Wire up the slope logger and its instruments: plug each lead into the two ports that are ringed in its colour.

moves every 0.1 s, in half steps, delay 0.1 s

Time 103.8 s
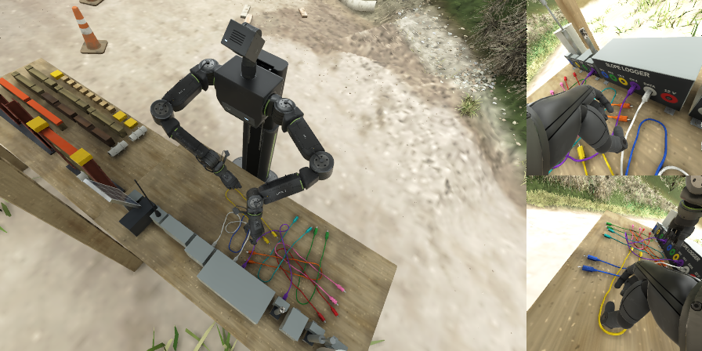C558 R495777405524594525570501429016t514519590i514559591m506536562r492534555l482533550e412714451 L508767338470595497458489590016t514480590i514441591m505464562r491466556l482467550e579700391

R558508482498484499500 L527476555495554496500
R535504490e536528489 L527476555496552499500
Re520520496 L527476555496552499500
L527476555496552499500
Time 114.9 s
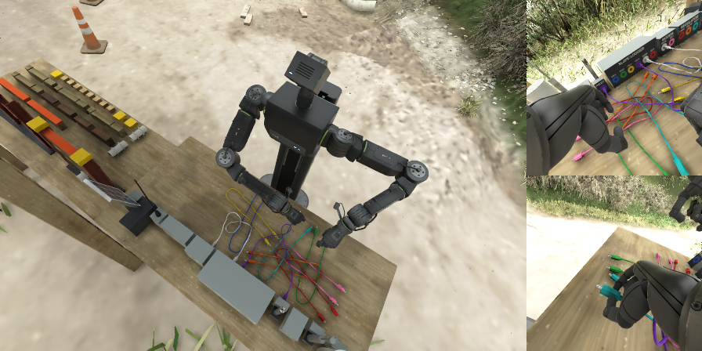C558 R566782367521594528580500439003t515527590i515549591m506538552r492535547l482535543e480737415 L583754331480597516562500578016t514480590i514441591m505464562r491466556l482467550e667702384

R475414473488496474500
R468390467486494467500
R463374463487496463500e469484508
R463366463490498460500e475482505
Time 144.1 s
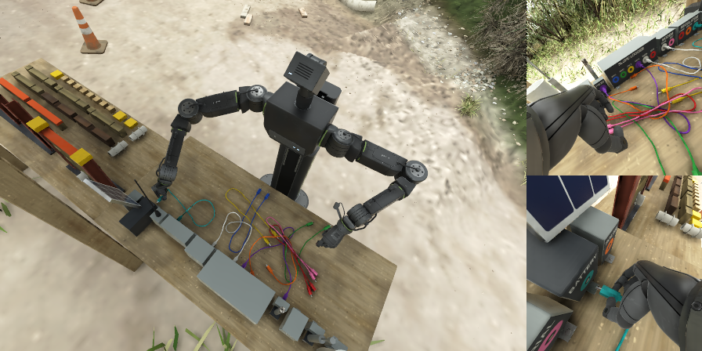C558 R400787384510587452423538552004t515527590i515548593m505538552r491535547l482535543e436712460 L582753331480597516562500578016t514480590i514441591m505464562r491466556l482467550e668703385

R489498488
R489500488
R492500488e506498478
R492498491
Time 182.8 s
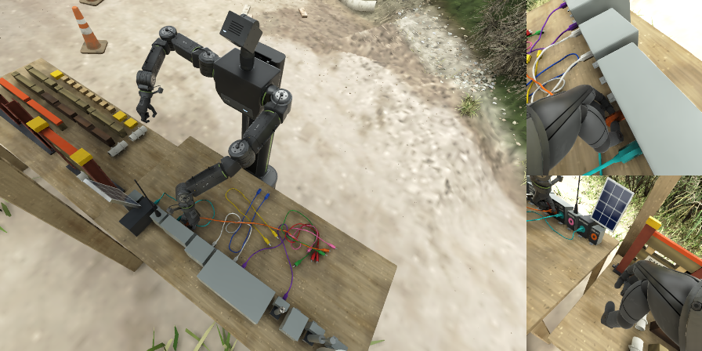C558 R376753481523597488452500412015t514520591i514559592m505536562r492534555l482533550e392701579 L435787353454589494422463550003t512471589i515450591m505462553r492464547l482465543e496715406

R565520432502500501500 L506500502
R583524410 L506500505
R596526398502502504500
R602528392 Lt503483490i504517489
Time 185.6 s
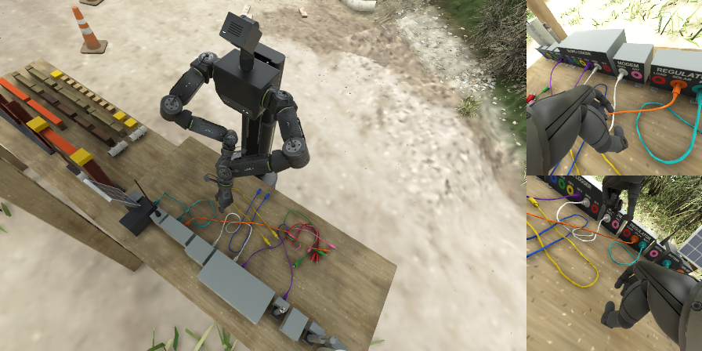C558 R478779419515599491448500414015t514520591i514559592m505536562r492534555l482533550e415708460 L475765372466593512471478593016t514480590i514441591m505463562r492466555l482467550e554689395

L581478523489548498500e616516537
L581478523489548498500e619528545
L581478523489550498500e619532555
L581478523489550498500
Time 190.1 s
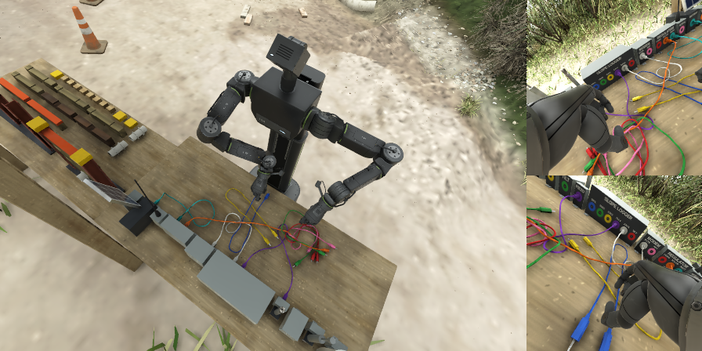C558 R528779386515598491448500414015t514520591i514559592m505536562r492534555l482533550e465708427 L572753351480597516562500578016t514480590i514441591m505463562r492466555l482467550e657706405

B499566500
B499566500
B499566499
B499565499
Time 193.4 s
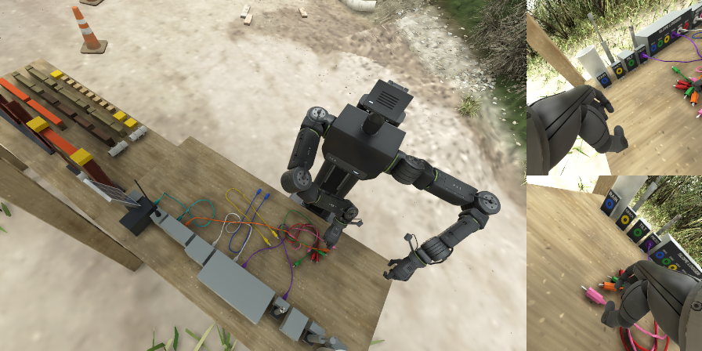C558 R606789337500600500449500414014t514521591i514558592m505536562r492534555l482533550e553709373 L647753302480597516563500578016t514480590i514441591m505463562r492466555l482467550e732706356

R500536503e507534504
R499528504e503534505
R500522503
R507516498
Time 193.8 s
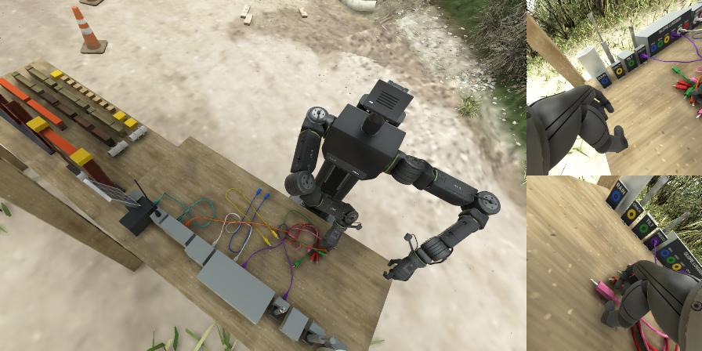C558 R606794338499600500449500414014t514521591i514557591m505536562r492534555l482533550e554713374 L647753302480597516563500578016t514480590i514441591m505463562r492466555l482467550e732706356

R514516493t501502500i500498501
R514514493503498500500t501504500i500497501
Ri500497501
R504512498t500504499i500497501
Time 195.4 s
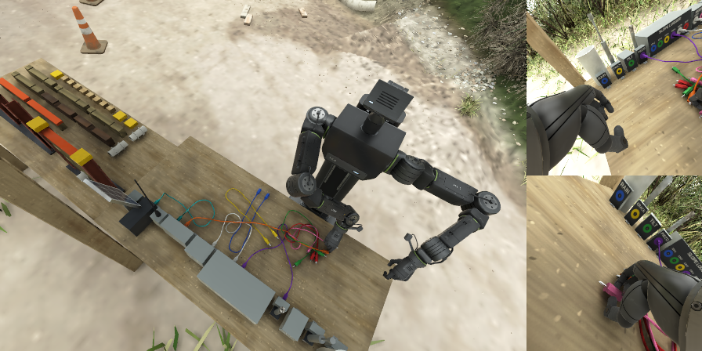C558 R608796337498600501449500414002t514528589i516549591m505536555r492534550l482534546e556715374 L647753302480597516563500578016t514480590i514441591m505463562r492466555l482467550e732706356

Rm500501498r500501498l500500498
hold
hold
R499500502
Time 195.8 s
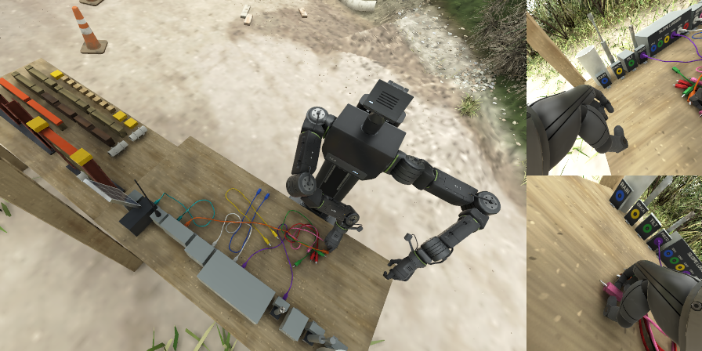C558 R608796337498600501449500414002t515528589i516549591m505537553r492534548l482534543e556715374 L647753302480597516563500578016t514480590i514441591m505463562r492466555l482467550e732706356

R499498502r499501499l500501499
R499492502
R500482503e497484497
R500466503e501466493
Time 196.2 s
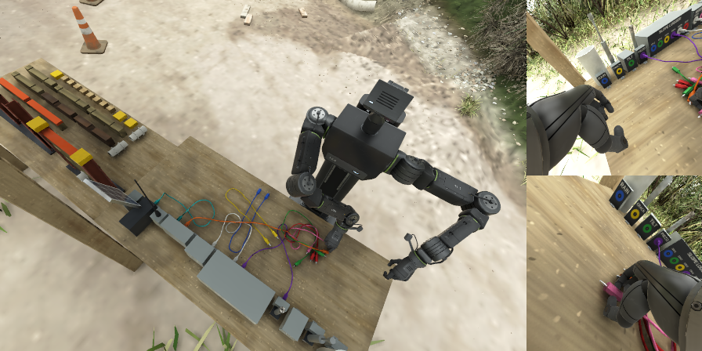C558 R608796336498600501449500414002t515528589i516549591m505537553r491535547l482535543e556715374 L647753302480597516563500578016t514480590i514441591m505463562r492466555l482467550e732706356

R500454503e502456491
R500444503e499444492
R500440503e501444493
R500446503e500444494
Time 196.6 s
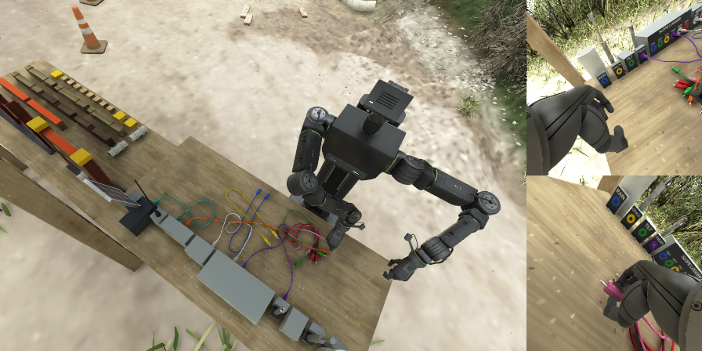C558 R608788337498600501449500414002t515528589i516549591m505537553r491535547l482535543e556707372 L647753302480597516563500578016t514480590i514441591m505463562r492466555l482467550e732706356

R499454502e504456495
R497470503
hold
hold
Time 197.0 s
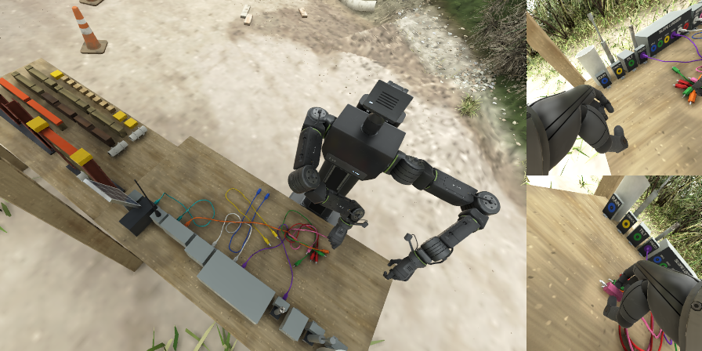C558 R608782337498600501449500414002t515528589i516549591m505537553r491535547l482535543e556701372 L647753302480597516563500578016t514480590i514441591m505463562r492466555l482467550e732707356

R500498503
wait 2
R494478500495498493500e475500507
R489456498490496484500e449498516
R480426496484494473500e410504533
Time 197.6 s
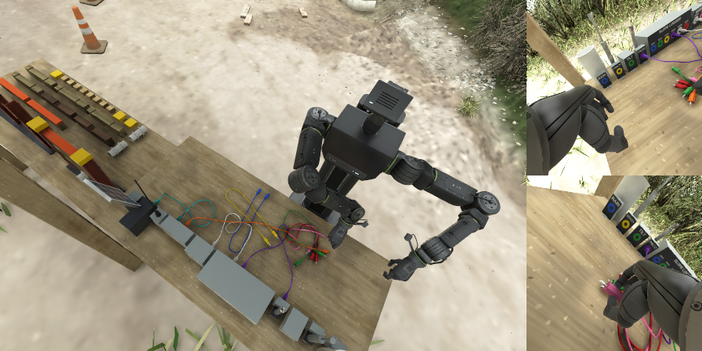C558 R608781336500600500450500414002t515528589i516549591m505537553r491535547l482535543e553701373 L647753302480597516563500578016t514480590i514441591m505463562r492466555l482467550e732706356

R472406492480490465500e393486544
R468390491477490459500e390460553
R468380491476490455500e394448561
R470372492476490455500e397450570
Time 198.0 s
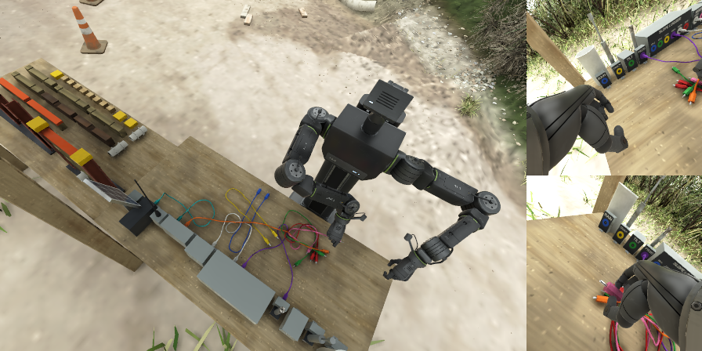C558 R604767334519598490454500411002t515528589i516549591m505537553r491535547l482535543e536696380 L647753302480597516563500578016t514480590i514441591m505463562r492466555l482467550e732706356

R471368494477490453500e406460575
R471362494477492453500e409478580
R471358494477494453500
R471356494478498455500
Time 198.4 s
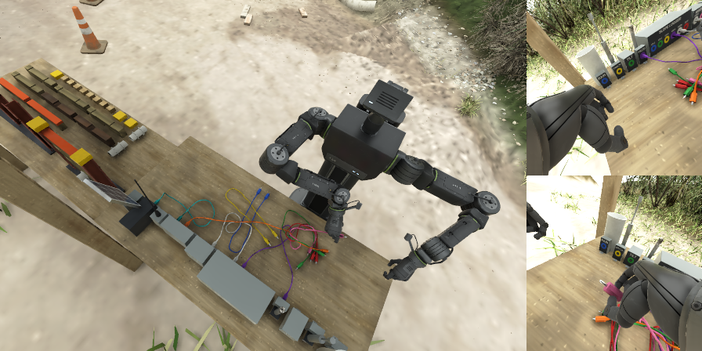C558 R601746333543588481458500409002t515529589i516549591m505537553r491535547l482535543e521691392 L647753302480597516563500578016t514480590i514441591m505463562r492466555l482467550e732706356

R472354492479498458500
R472354492479500458500e449482567
R474356493479500458500e459476562
R474356493480500456500
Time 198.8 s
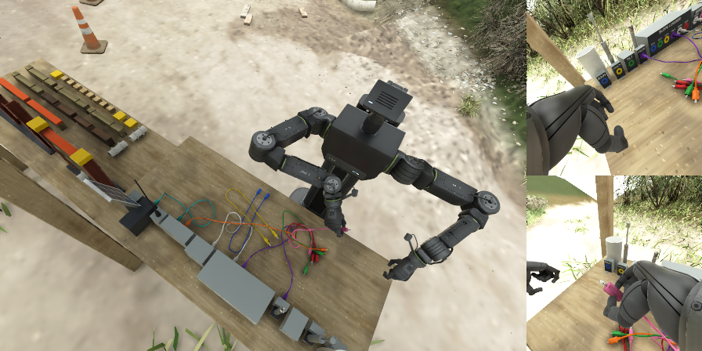C558 R597722330562573472459500409002t515529589i516549591m505537553r491535547l482535543e512688403 L647753302480597516563500578016t514480590i514441591m505463562r492466555l482467550e732706356

R476356495480500459500
R476354495483500462500
R476354495483500467500e487468536
R478354494487500473500e494458529
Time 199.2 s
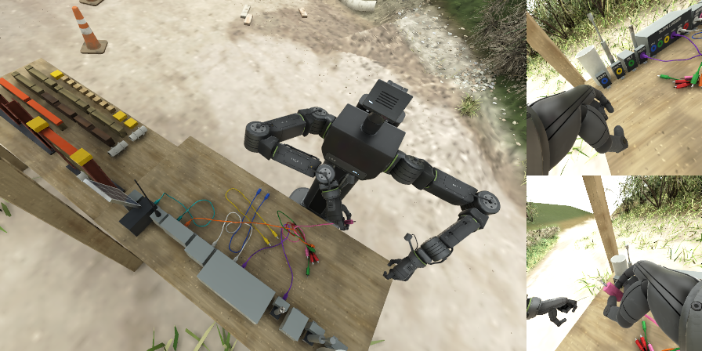C558 R593699329576555466459500409002t515529589i516549591m505537553r491535547l482535543e509685410 L647753302480597516563500578016t514480590i514441591m505463562r492466555l482467550e732706356

R480352496488500477500e502450523
R483352496490500484500e507446517
R484350497493500486500e514442512
R486350498494500489500e516442509
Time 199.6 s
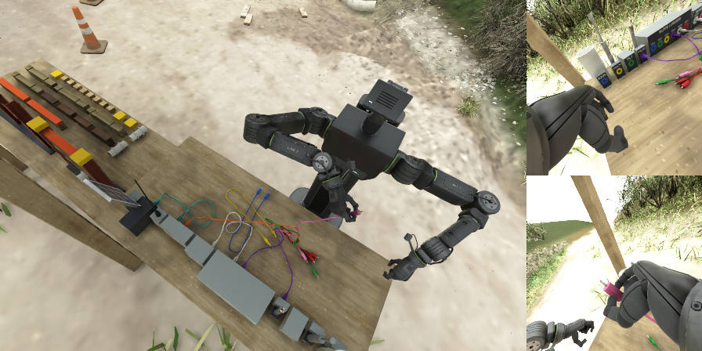C558 R590676327582543463459500409002t515529589i516549591m505537553r491535547l482535543e509676413 L647753302480597516563500578016t514480590i514441591m505463562r492466555l482467550e732706356

R487350499492500485500
R489352501489500480500
R489352501487500473500
R490354502485500468500e519470490
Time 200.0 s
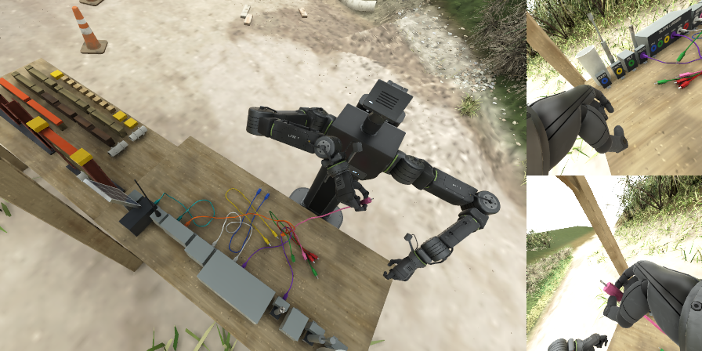C558 R589652326585535461459500409002t515529589i516549591m505537553r491535547l482535543e512669413 L647753302480597516563500578016t514480590i514441591m505463562r492466555l482467550e732706356

R492354501485500468500e523468488
R493354502485500471500e527462487
R495352503487500475500e534460482
R496352502490500481500e545452478
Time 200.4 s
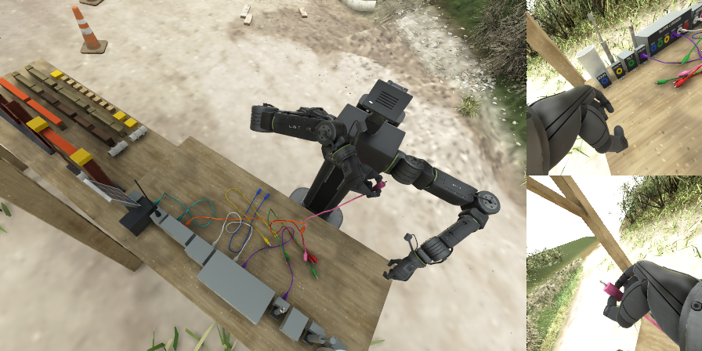C558 R588629326590518460459500409002t515529589i516549591m505537553r491535547l482535543e516663411 L647753302480597516563500578016t514480590i514441591m505463562r492466555l482467550e732706356

R497352503493500486500e555446476
R496364505e559444477
R496378505497500495500e560446480
R496402505
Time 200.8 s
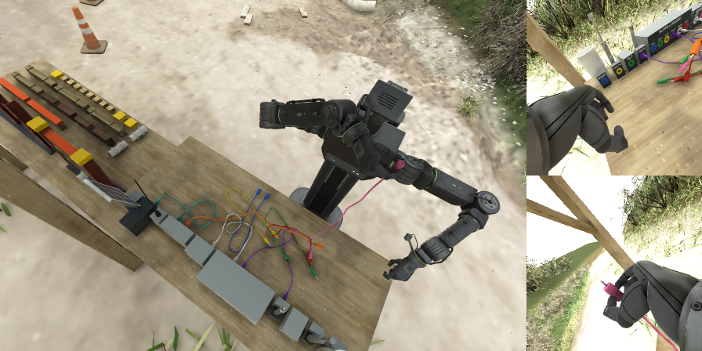C558 R587606325591510460459500409002t515529589i516549591m505537553r491535547l482535543e525655407 L647753302480597516563500578016t514480590i514441591m505463562r492466555l482467550e732706356

R496422505
R497452503
R499474504
hold
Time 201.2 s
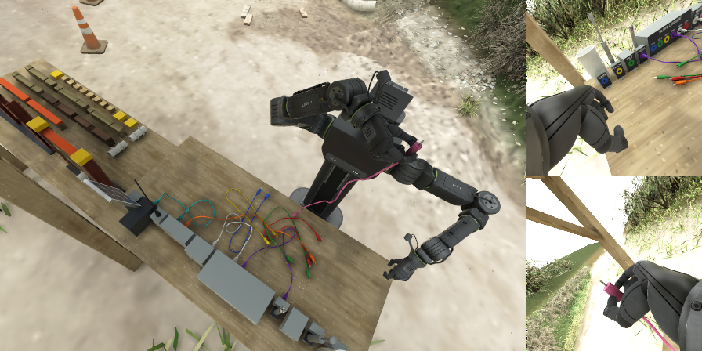C558 R587595326591509460460500409002t515529589i516549591m505537553r491535547l482535543e531650406 L647753302480597516563500578016t514480590i514441591m505463562r492466555l482467550e732706356

hold
hold
hold
hold
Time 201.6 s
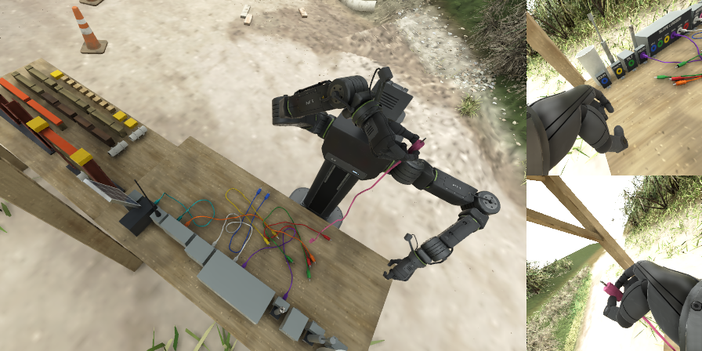C558 R587594325591509459459500409002t515529589i516549591m505537553r491535547l482535543e532650406 L647753302480597516563500578016t514480590i514441591m505463562r492466555l482467550e732706356

hold
hold
R498498506
hold
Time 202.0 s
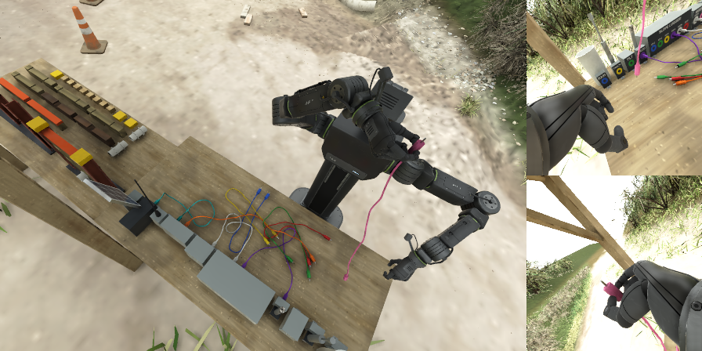C558 R587594325591509459459500409002t515529589i516549591m505537553r491535547l482535543e532650406 L647753302480597516563500578016t514480590i514441591m505463562r492466555l482467550e732706356

Rt504520488i505480484r500501499
hold
hold
hold
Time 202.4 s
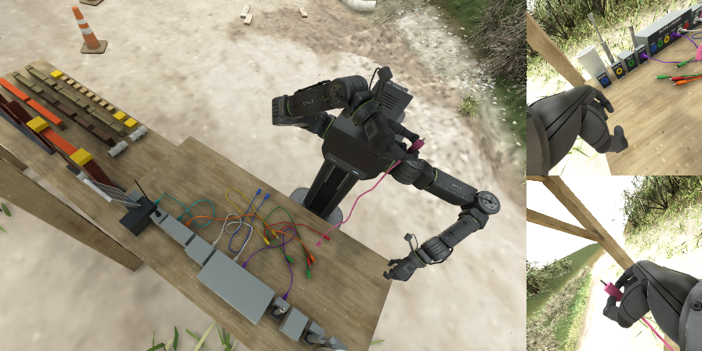C558 R586594326591509459459500409002t516528589i515549590m505537553r491536547l482535542e531650406 L647753302480597516563500578016t514480590i514441591m505463562r492466555l482467550e732706356

hold
hold
hold
hold
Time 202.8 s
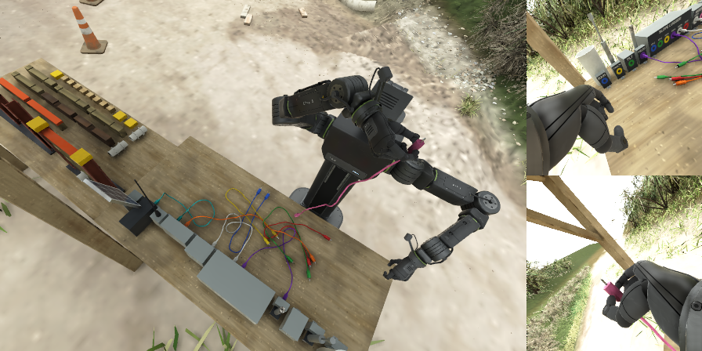C558 R586594326591509459459500409002t516528589i515549590m505537553r491536547l482535542e531650406 L647753302480597516563500578016t514480590i514441591m505463562r492466555l482467550e732706356

hold
hold
hold
B501496500
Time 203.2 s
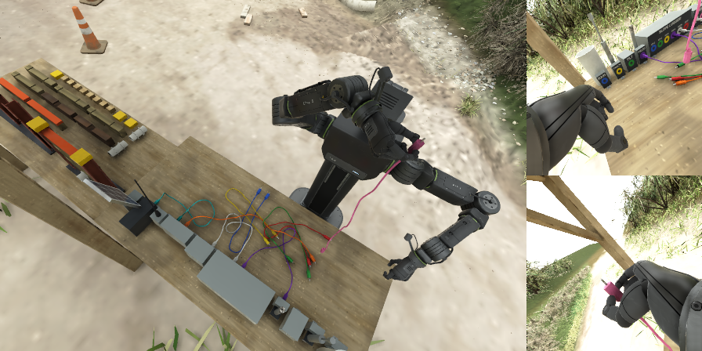C558 R586594326591509459459500409002t516528589i515549590m505537553r491536547l482535542e531650406 L647753302480597516563500578016t514480590i514441591m505463562r492466555l482467550e732706356

B504485501
B508470501
B512456501
B515447501
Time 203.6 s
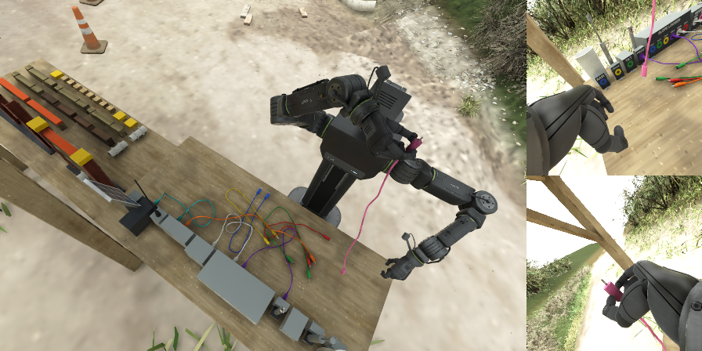C558 R581594327591509460459500409002t516528589i515549590m505537553r491536547l482535542e520650410 L641754304479596516562500578016t514480590i514441591m505463562r492466555l482467550e722706359

B516442502
B516442502
B515447502
B512456502
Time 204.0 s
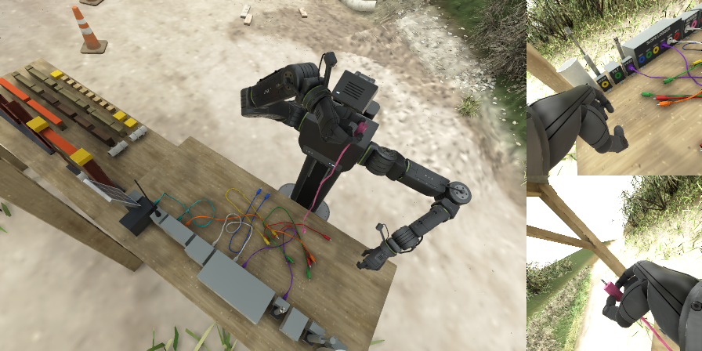C558 R555594336591508460460500408002t516528589i515549590m505537553r491536547l482535542e498650416 L616753313480597516562500578016t514480590i514441591m505463562r492466555l482467550e699706368

B508469501
B504484500
hold
hold
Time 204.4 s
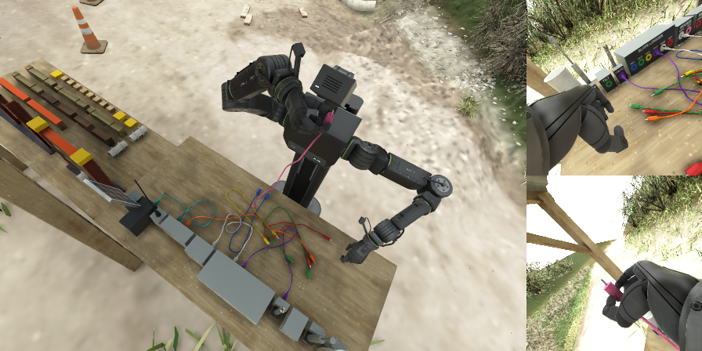C558 R543594340591508460460500408002t516528589i515549590m505537553r491536547l482535542e490649419 L605753317480597516562500579016t514480590i514441591m505463562r492466555l482467550e691706371

R513500498
hold
hold
hold
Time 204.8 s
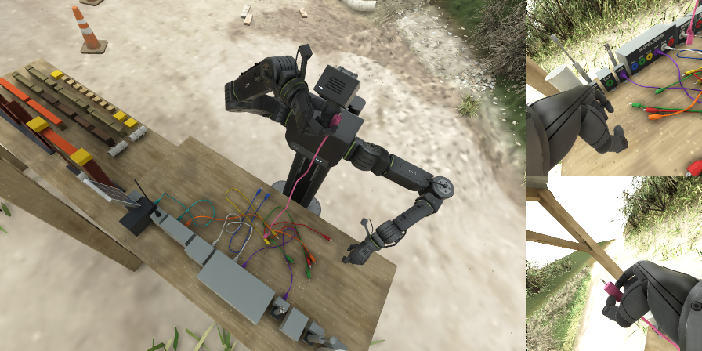C558 R547594339591509460460500408002t516528589i515549590m505537553r491536547l482535542e490650419 L607754316479597516562500579016t514480590i514441591m505463562r492466555l482467550e691706370

hold
hold
hold
Rt501521488i505480485
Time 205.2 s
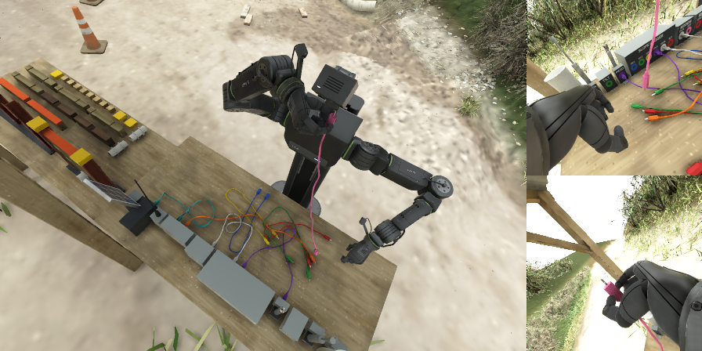C558 R546594339591509460460500408002t516528589i515549590m505537553r491536547l482535542e490650419 L606753316480597516562500579016t514480590i514441591m505463562r492466555l482467550e691706371

hold
hold
hold
hold
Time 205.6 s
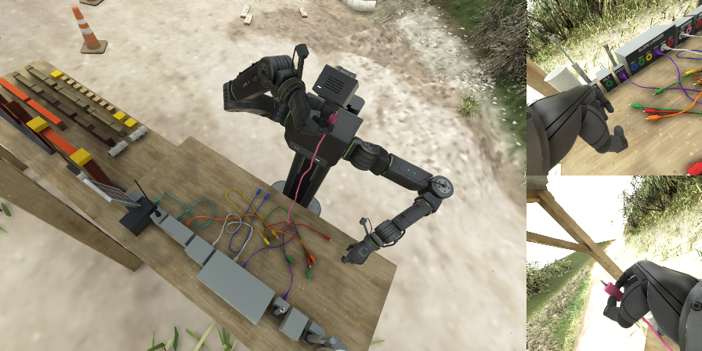C558 R546594339591509460460500408002t515528589i515549590m505537553r491536547l482535542e490650419 L606753316480597516562500579016t514480590i514441591m505463562r492466555l482467550e691706371

hold
hold
R480502523
R459504541
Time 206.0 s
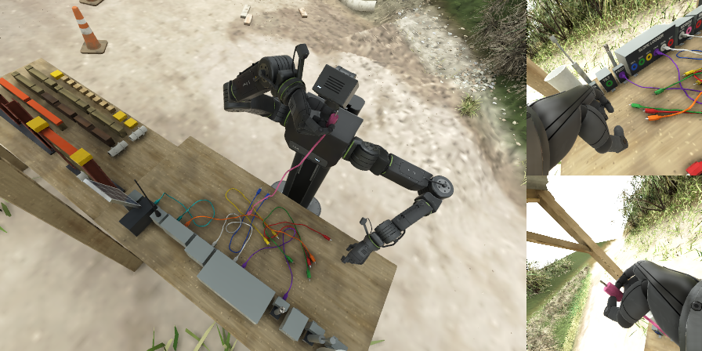C558 R546594339591509460460500408002t514528589i515549590m505537553r491536547l482535542e490650419 L606753316480597516562500579016t514480590i514441591m505463562r492466555l482467550e691706371

R430508569500502500500
R408510587
R397512601500506500500
R391512604500512500500e430532587
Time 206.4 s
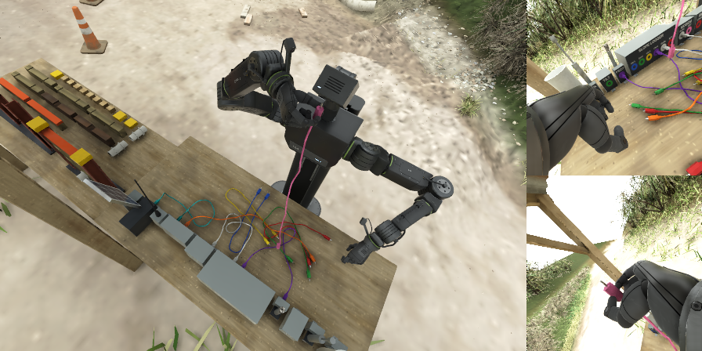C558 R535595349591508459459500409002t514528589i515549590m505537553r491536547l482535542e479654427 L606753316480597516562500579016t514480590i514441591m505463562r492466555l482467550e691706371

R393514605502520501500
R393514605500528503500
R393514608502532501500 L500498503
R391514607500536500500
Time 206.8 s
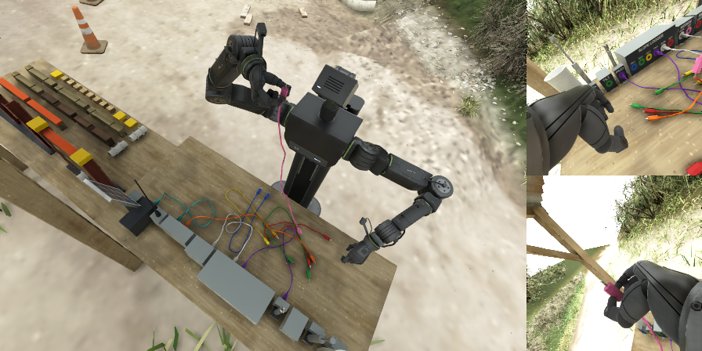C558 R518598364586509449449500414002t514528589i515549590m505537553r491536547l482535542e469659443 L606753316480597516562500579016t514480590i514441591m505463562r492466555l482467550e691706371

R391514607500534500500
R393514605500530500500e473532598
R393512605502522501500
R393512605502518501500
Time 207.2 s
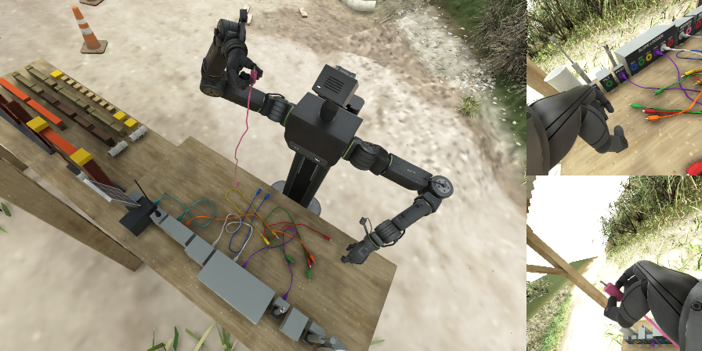C558 R500600380575508435434500425002t514528589i515549590m505537553r491536547l482535542e464664459 L606753316480597516562500579016t514480590i514441591m505463562r492466555l482467550e691706371

R393514605502516501500
R394514604502516501500
R394514604502522501500e498532578
R394512604502528501500e506524582
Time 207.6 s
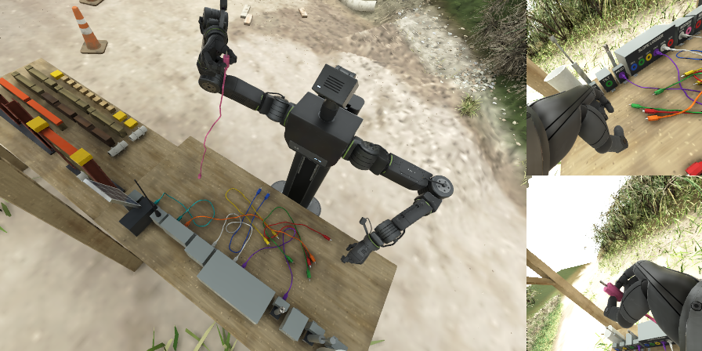C558 R482602395569509428428500431002t514528589i515549590m505537553r491536547l482535542e462671470 L606753316480597516562500579016t514480590i514441591m505463562r492466555l482467550e691706370

R397512604503534503500e515518587
R397514604505536504500e518514580
R397528594512534508500e519514570
R403546578518530510500e515516558
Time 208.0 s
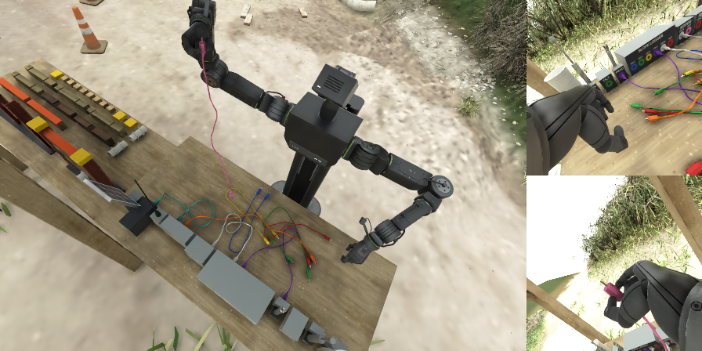C558 R465604411555511417417500445002t514528589i515549590m505537553r491536547l482535542e464673483 L606753316480597516562500579016t514480590i514441591m505463562r492466555l482467550e691706370

R430574535525522514500
R464596490531514516500
R499608449532508518500
R520610425531504516500
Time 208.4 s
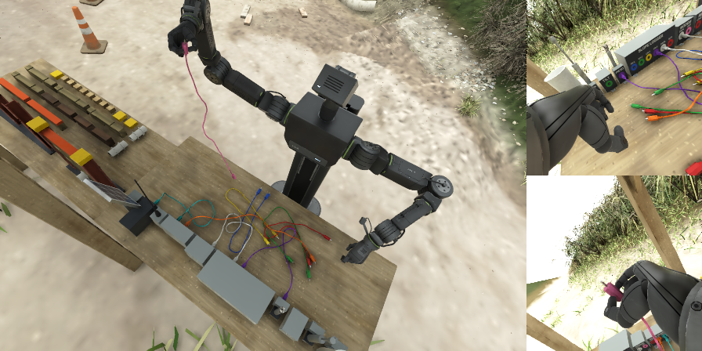C558 R454616415544525414411500455002t514528589i515549590m505537553r491536547l482535542e465678489 L606753316480597516562500579016t514480590i514441591m505463562r492466555l482467550e691706370

R533610413526502512500
R538608411521500510500
R538610411516500506500
R538610414513500506500
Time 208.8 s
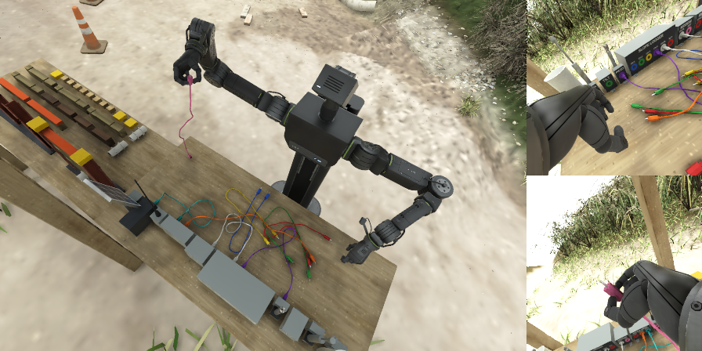C558 R458634402540540418410500456002t514528589i515549590m505537553r491536547l482535542e464682489 L606753316480597516562500579016t514480590i514441591m505463562r492466555l482467550e691706370

R537614418515500507500
R536618422519498509500e497506495
R533622431526500512500e493504486
R530628441532500512500e493500483
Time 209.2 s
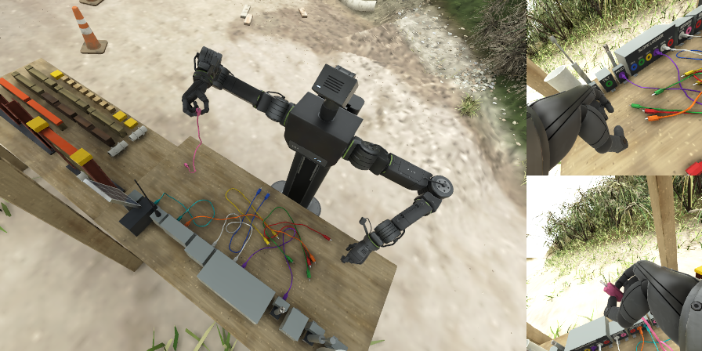C558 R464653388538549421410500456002t514528589i515549590m505537553r491536547l482535542e463684488 L606753316480597516562500579016t514480590i514441591m505463562r492466555l482467550e691706370

R525632453536502513500t505521488i505480486
R523636462537506509500
R520638467536510505500
R521640470532514496500
